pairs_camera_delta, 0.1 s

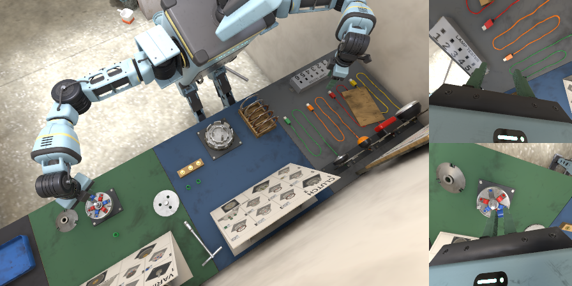R -463 195 901, 1 36 93, 52 -80 30, 14. L 496 -269 1041, 2 37 93, -26 90 -35, 58. Base. Camera 1053, -1 -37 -93

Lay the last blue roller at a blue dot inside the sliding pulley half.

R: position x=-25 y=+15 z=+20 rotation rx=-0.7 ry=-0.5 rz=+0.2 grip=-14 | L: position x=+0 y=+0 z=+0
